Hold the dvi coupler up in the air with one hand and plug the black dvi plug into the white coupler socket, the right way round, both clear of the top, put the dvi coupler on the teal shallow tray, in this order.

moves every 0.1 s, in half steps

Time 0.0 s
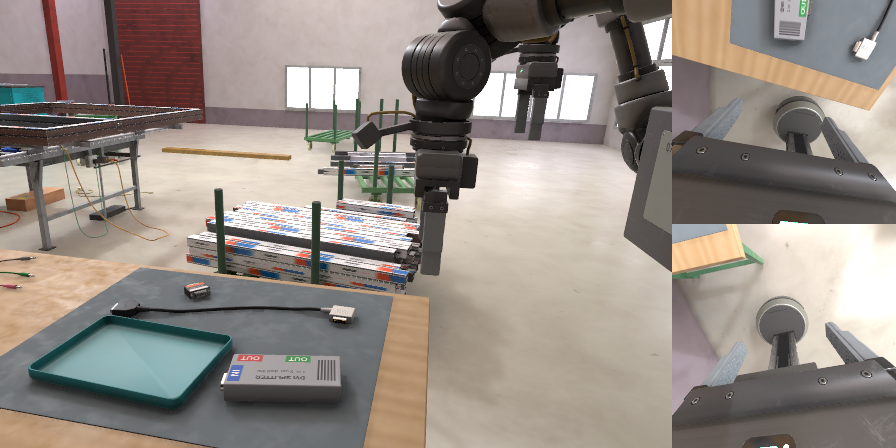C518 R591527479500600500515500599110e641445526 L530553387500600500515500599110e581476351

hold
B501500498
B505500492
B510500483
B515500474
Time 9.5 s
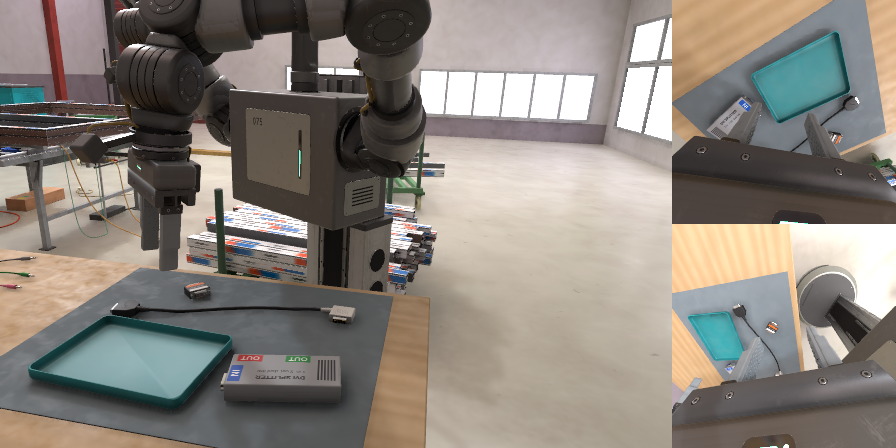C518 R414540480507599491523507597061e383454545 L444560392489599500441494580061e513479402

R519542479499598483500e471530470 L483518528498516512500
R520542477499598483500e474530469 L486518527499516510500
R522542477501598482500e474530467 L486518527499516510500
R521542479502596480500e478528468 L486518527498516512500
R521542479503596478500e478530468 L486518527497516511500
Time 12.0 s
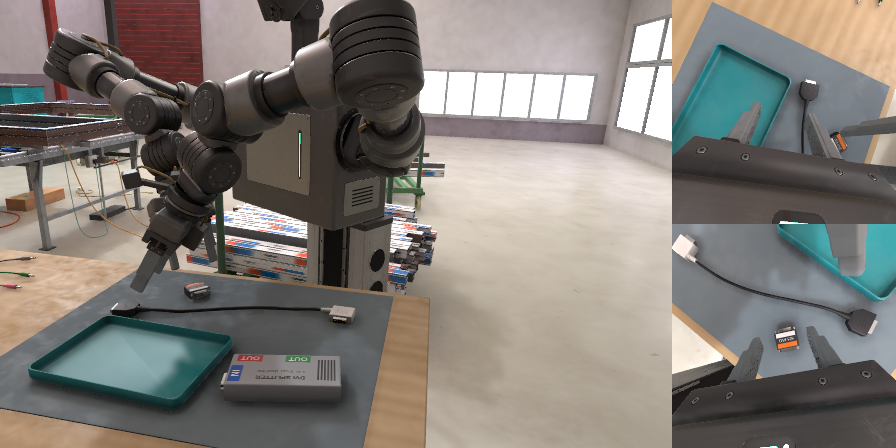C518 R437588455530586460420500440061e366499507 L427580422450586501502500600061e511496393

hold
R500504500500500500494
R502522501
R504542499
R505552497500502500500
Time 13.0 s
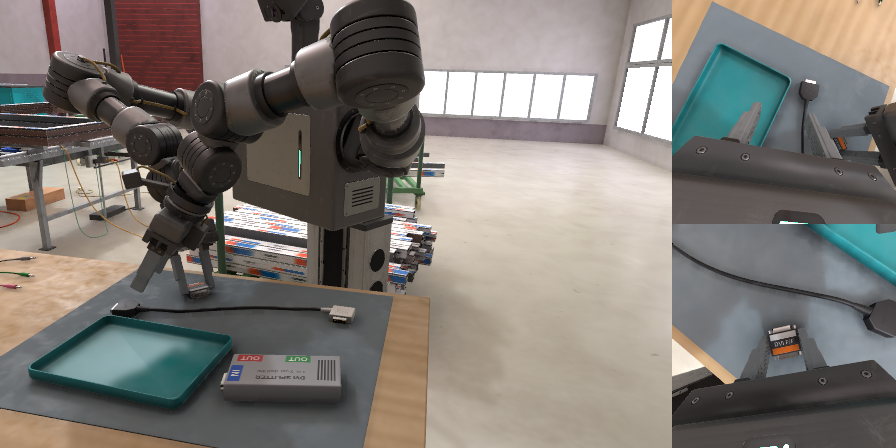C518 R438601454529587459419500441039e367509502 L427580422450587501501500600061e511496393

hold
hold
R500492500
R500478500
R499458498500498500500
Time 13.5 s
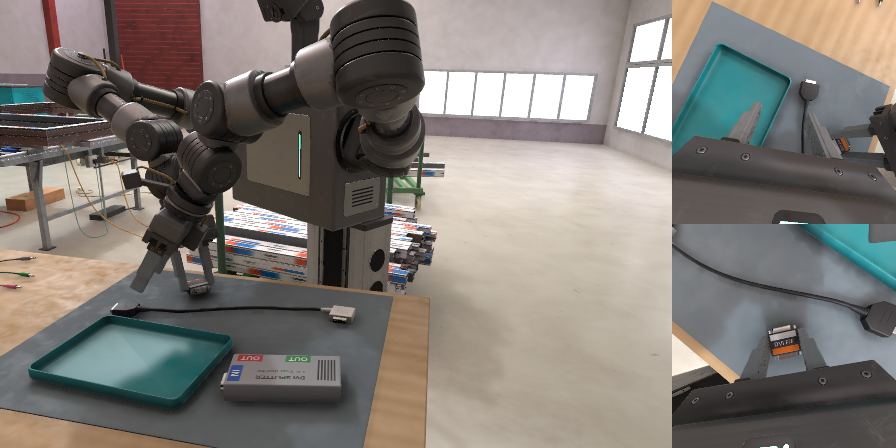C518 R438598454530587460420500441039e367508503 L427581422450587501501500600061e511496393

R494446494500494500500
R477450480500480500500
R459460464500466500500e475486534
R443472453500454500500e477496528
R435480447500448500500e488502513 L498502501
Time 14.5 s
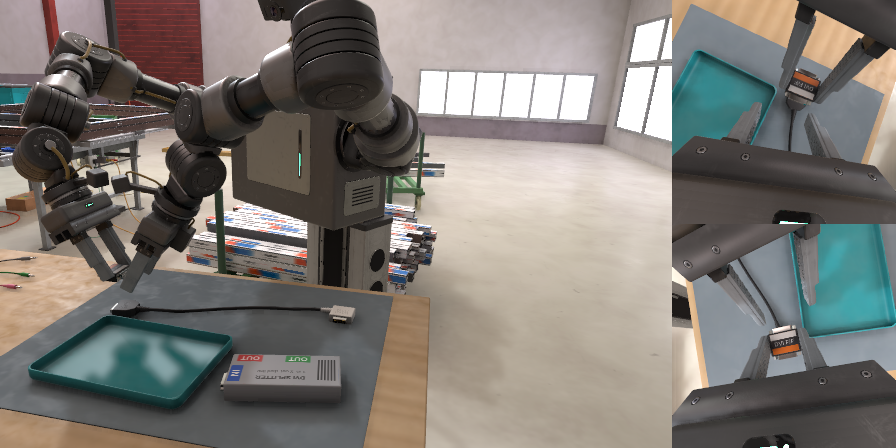C518 R410583431550586493486501401039e370501503 L419585430450587501501500600061e500497395

R442486455498454499500 L456520541e432504525
R460488467499466502500 L467514532
R475492478499478502500 L479508521
R488496490 L492504512
hold
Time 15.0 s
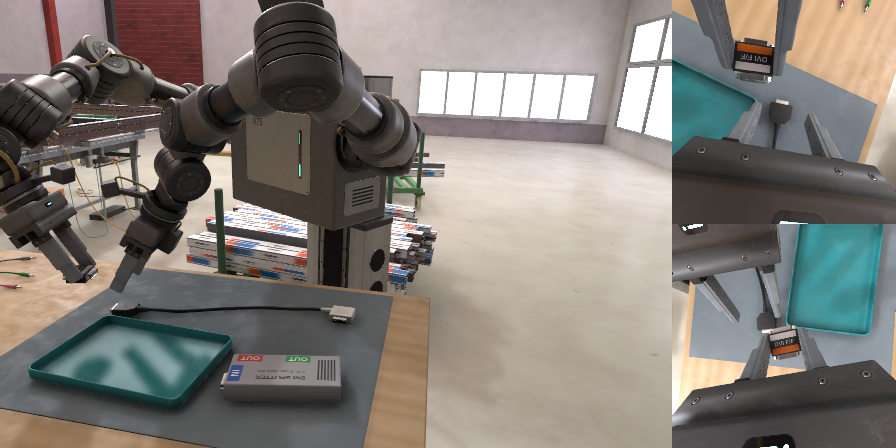C518 R402580425550587504508500400039e383503492 L413587436450587501501500600061e488498399

R498500501500500500500
hold
L500500500
L500504500500500500491
L502522499
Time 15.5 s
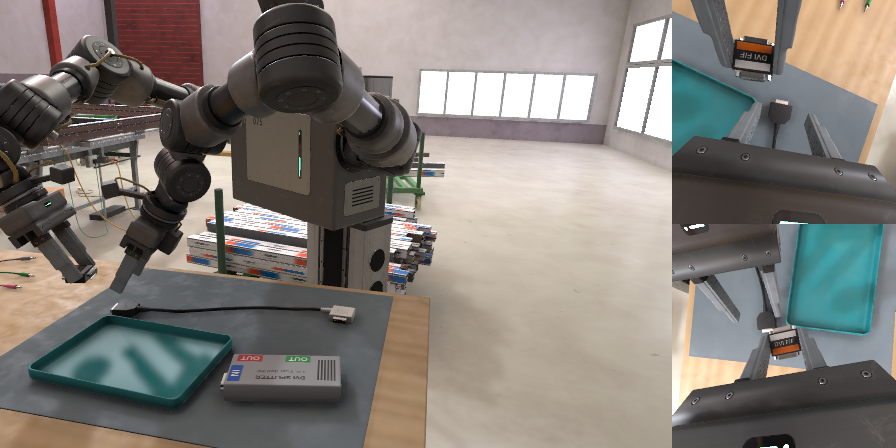C518 R402580425550587504508500400039e383503492 L413588436450587501501500600054e488498399

L505540497
L505552497
L503552497
L502538501
L499522502e491512502
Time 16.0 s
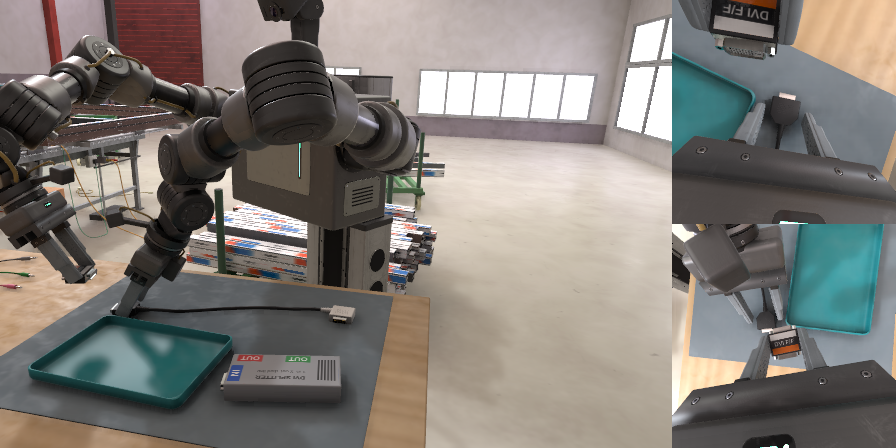C518 R402580425550587504508500400039e383503492 L413600435450587501501500600052e486508397

L499510502e493502504
Le498500501
hold
L502500501500500500460
L500500500500500500460
L500500500500500500460
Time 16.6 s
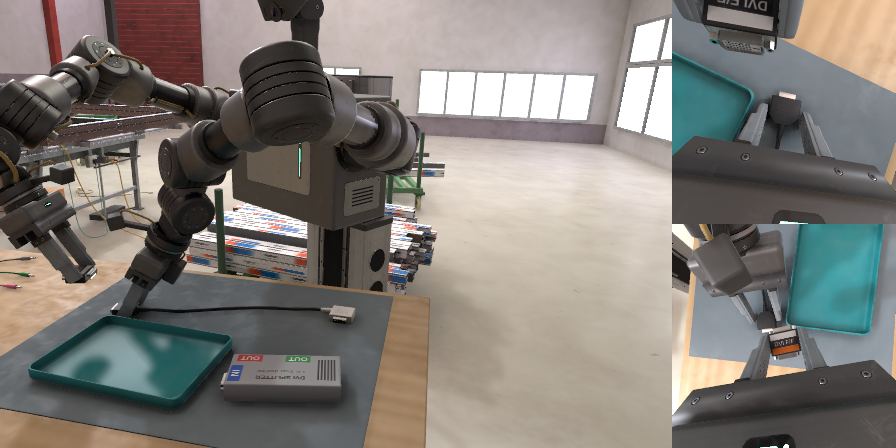C518 R402580425550587504508500400039e383503492 L413601435450587501501500600039e485508397

L500500500500500500460
L500498500
L500488500
L500476500
L502460499500498500500
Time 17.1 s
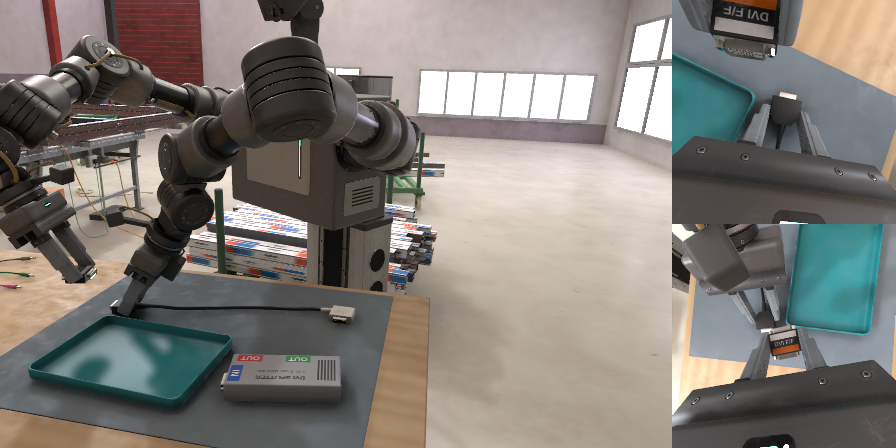C518 R402580425550587504508500400039e383503492 L413598435450587501501500600039e486506397

L507446496
L520442483500496500500
R502500501 L537444469500492500500
R507500498 L549450456500490500500e569458492
R512498495 L550456452500488500500
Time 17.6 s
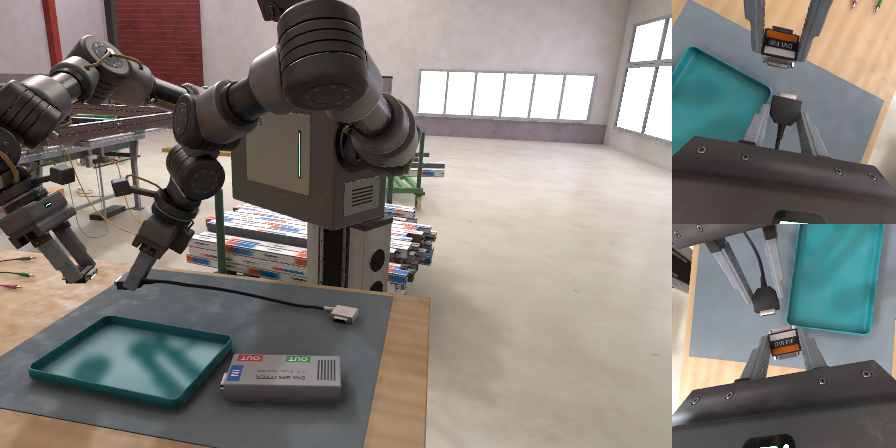C518 R402581425550586504508500400039e383503492 L420584429450586498496500600039e498496396

R517498493 L527470466
R521498492 L499486483501496498500
R516500495 L483496493
R509500497 L482498499
R505498497
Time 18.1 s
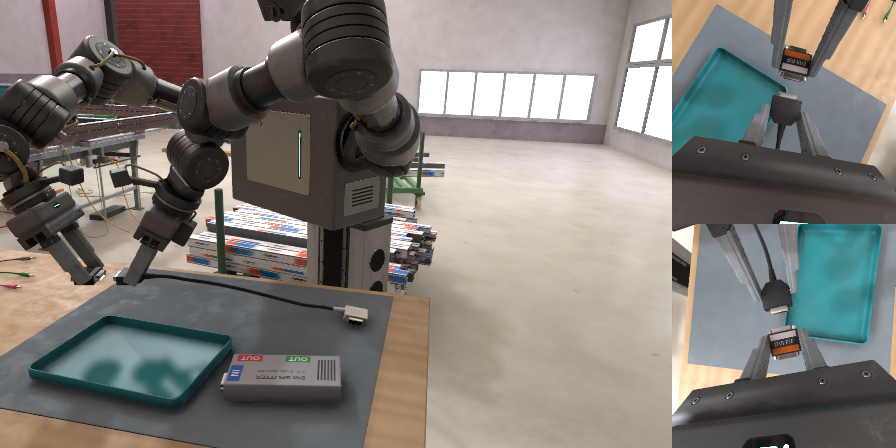C518 R406580423550587504508500400039e385503490 L421580424450587496492500600039e502493396

hold
hold
hold
hold
L500500500
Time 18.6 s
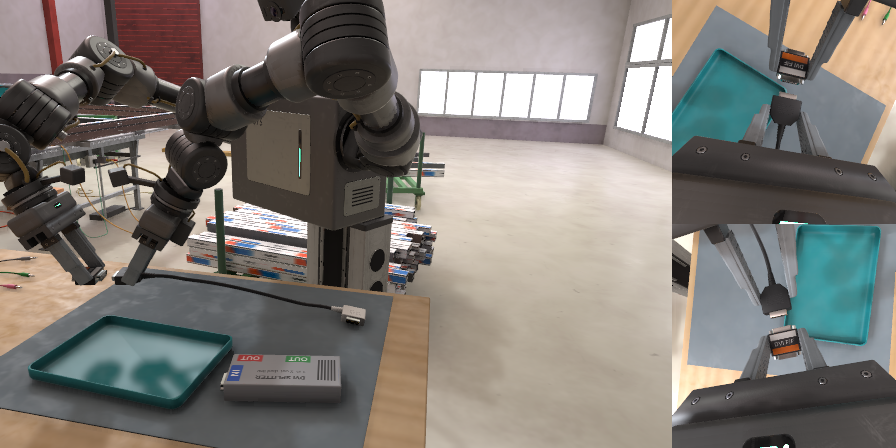C518 R406580423550587504508500400039e385503490 L421580424450587496492500600039e502493396

hold
hold
L492500500499498502500
L484498499
L482498499
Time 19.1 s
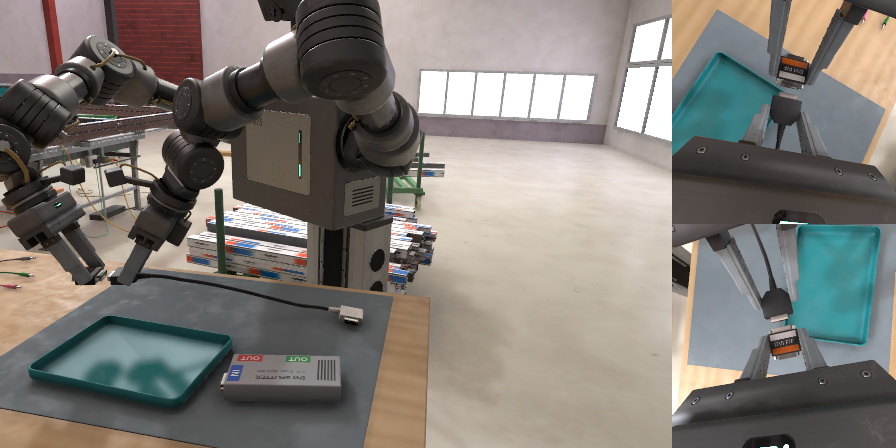C518 R406580423550587504508500400039e385503490 L419580424450586496491500600039e501493396

L484498497
R504500501 L486500498
R506500502501500498500 L487500500499500502500
R510498501499500496500 L485498500499498504500
R512498502500500494500 L484498497498498506500
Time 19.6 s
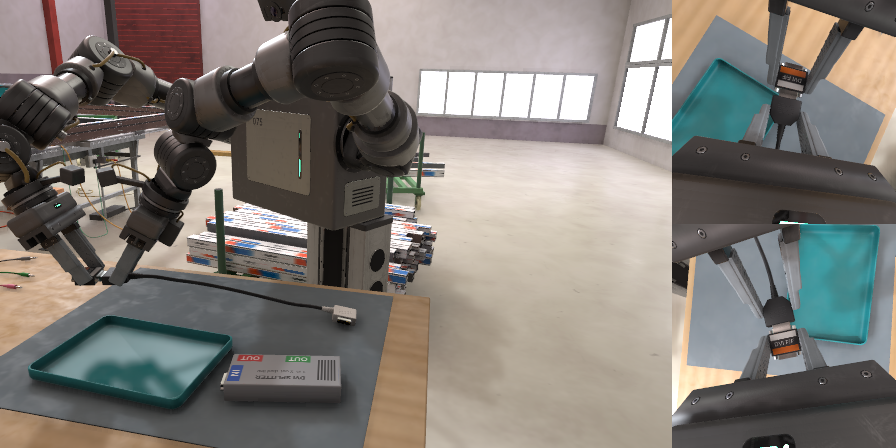C518 R406580423550587503507500400039e385503490 L416580424449586495491500600039e499494397

R516498503 L482498499
R518498501500498494500 L482498499500500506500
R520496502 L480498498
R522498503502496492500
L484498499
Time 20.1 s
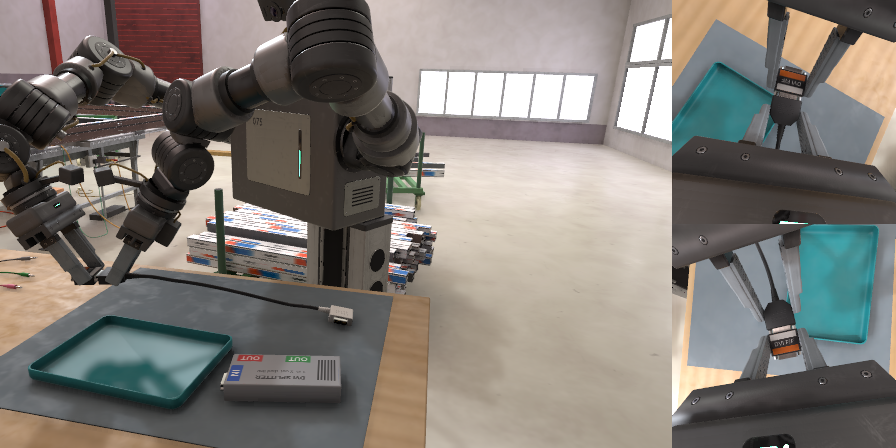C518 R406580423550586504507500400039e384503491 L415580424449586495491500600039e498494397

R520498502
R516498503499498496500 L490498499499498504500
R510498501501498498500 L496500499500498500500
R504500501500498500500 L500500500501500498500
R500500500499500502500 L502500499501500498500
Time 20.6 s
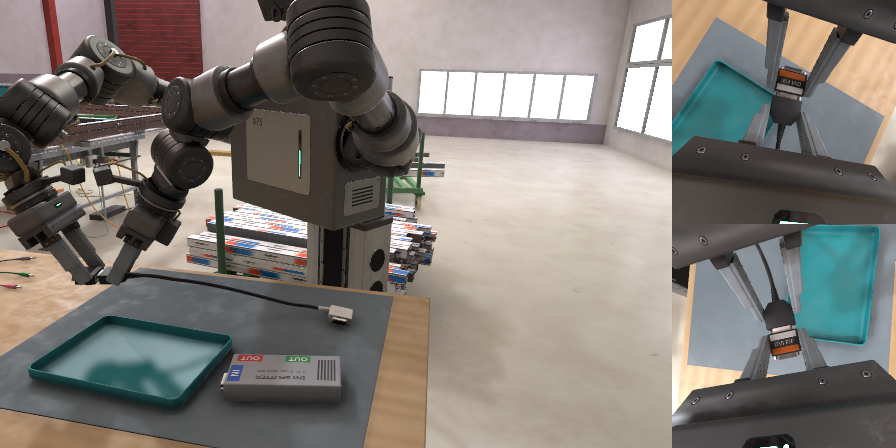C518 R407580423550587504508500400039e385503490 L416580424450586496491500600039e498494397

R498500501 L502500501499500498500
L504500501
hold
hold
R498500499 L502500499
R500500500500500500500 L501500498500500500523
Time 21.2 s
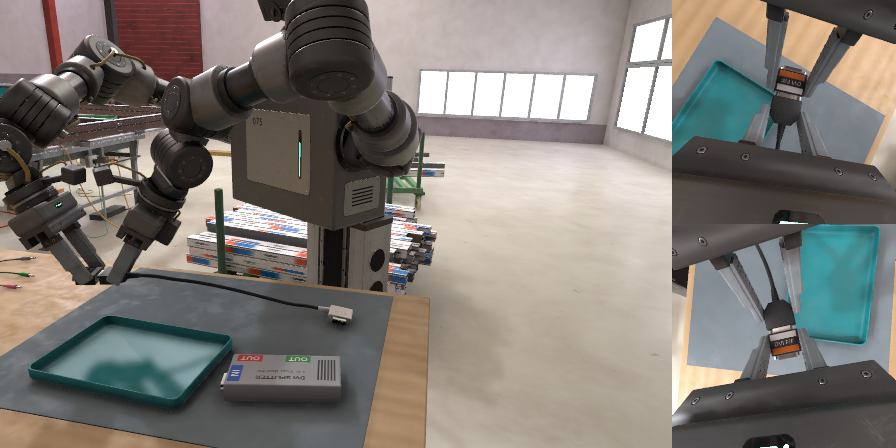C518 R407580423550587503508500400039e385503490 L416580424450586495491500600039e498494397

L500500500
hold
hold
hold
R500498500
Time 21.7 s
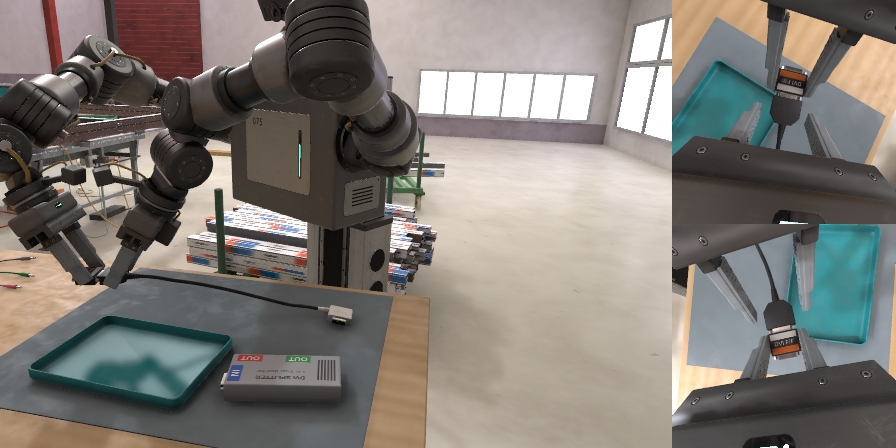C518 R407580423549587503508500400039e385503490 L416580424450586495491500600062e498494397

L502498501
L508488500
L516476503
L524464503e529470507
R502500499 L530456503e538464507
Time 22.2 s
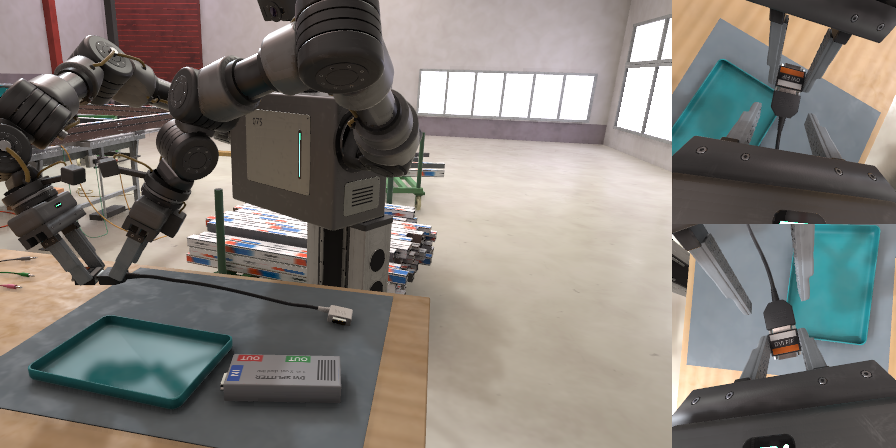C518 R406580423549587503508500400039e385503490 L419576424450586495491500600062e501490398

R507504492501500498500 L526462504
R515512479501500496500 L516474503
R526522462500500494500 L508490500
R534528450500500492500
R533534454500500492500
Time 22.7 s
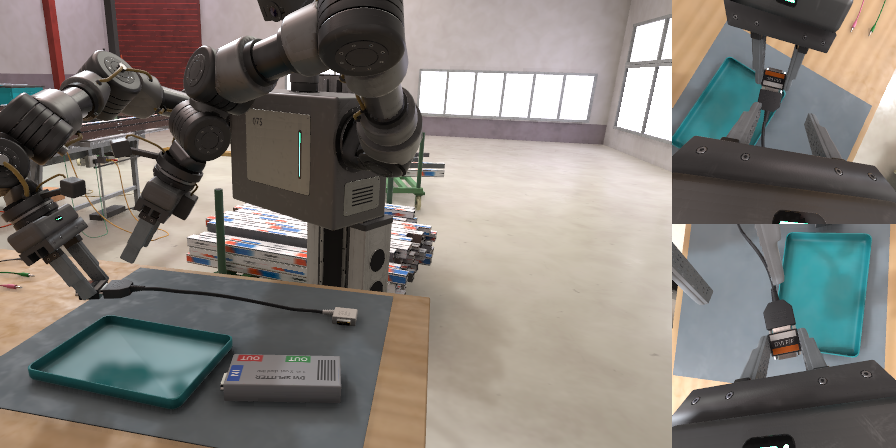C518 R411584416553585504508500400039e392512484 L423570424450586495491500600062e507486399

R526536464
R514534481499502498500
R506530494
R500522500
R500514500
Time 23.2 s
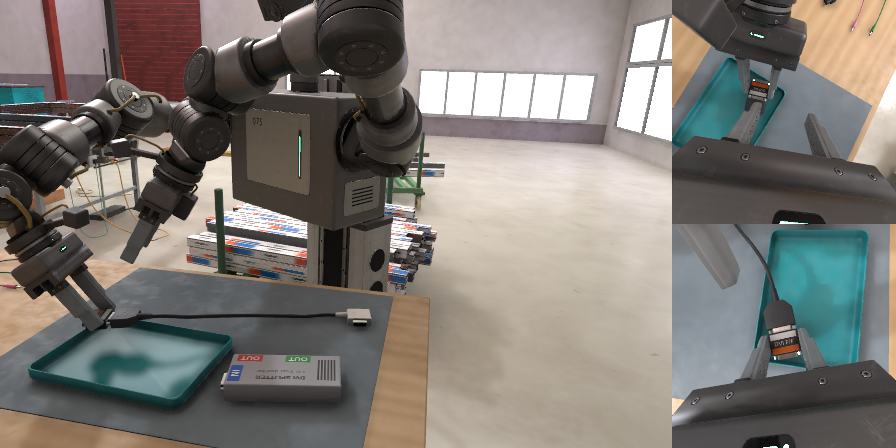C518 R415593411555583504507500400039e397522480 L423570424450586495491500600062e506486399

R500506500
hold
hold
hold
hold
R500508500
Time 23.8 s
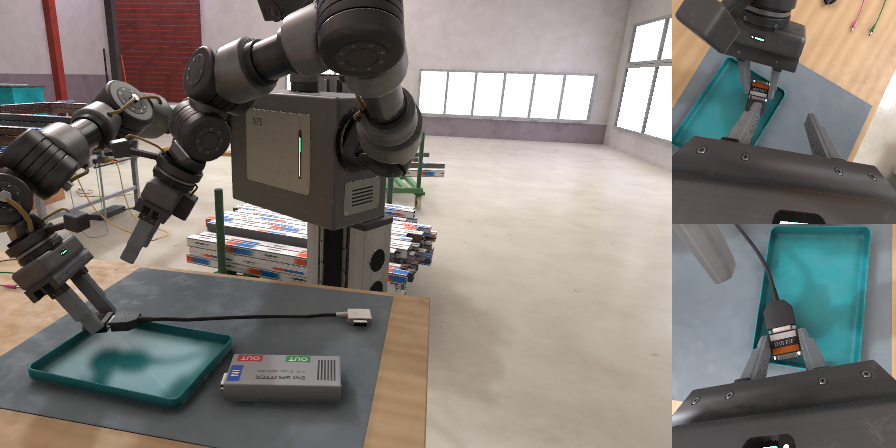C518 R415594411555583504507500400039e397523480 L423570424450586495491500600062e506486399

R500516500
R502522499
R502522499
R502518499
R501512498500500500516
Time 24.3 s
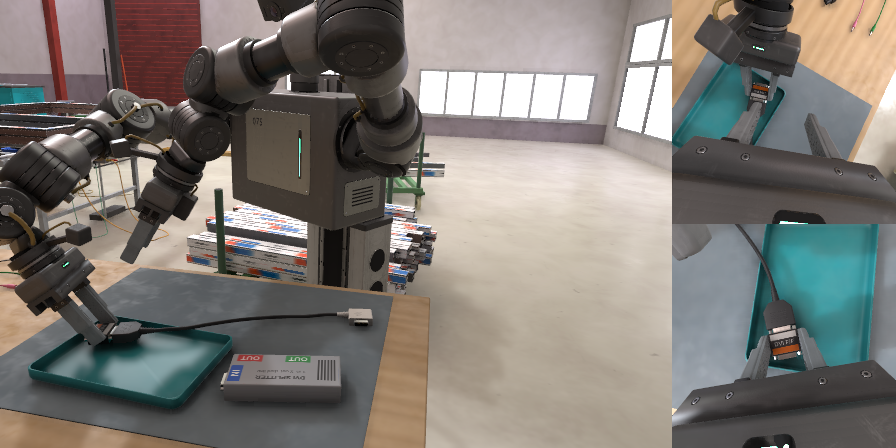C518 R415599410555583504507500400039e398527479 L423570424450586495491500600062e506486398

R502508501
hold
hold
R498496499
R496484501
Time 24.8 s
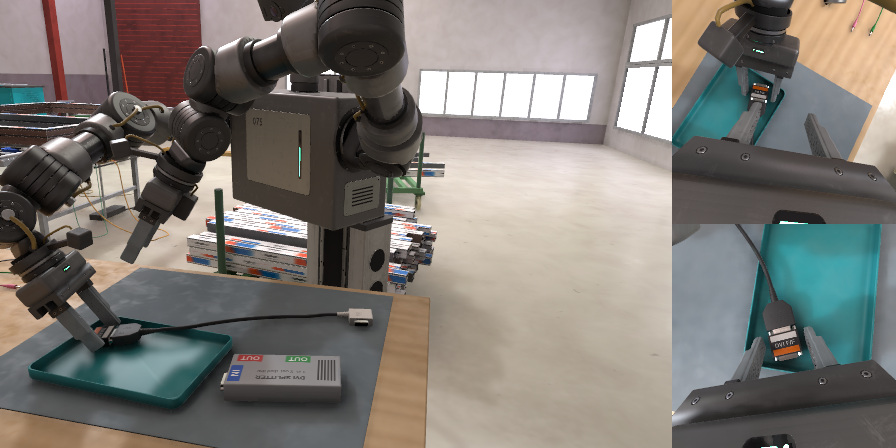C518 R415599410555583504507500400055e398528479 L423570424450586495491500600062e506486398

R492468500
R484446499
R477426499500498500516
R477422499
R479428500500500500500
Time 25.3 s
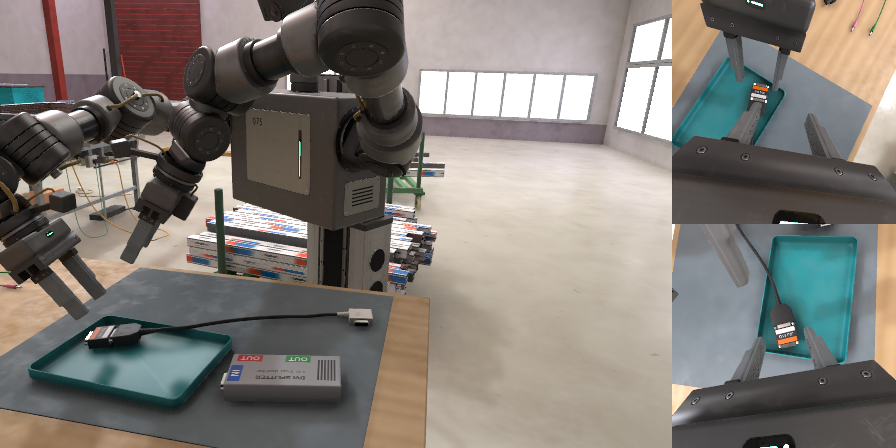C518 R411584410555583504508500400058e398520480 L423570424450586495491500600062e506486398

R485450500
R489466501
R496484501
hold
hold
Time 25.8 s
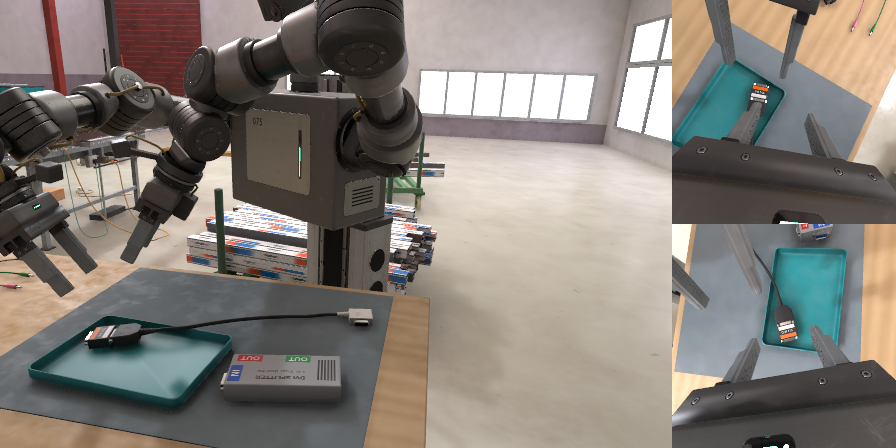C518 R409577410555583504508500400071e398517480 L423570424450586495491500600062e506486398

hold
hold
hold
R500498500
hold
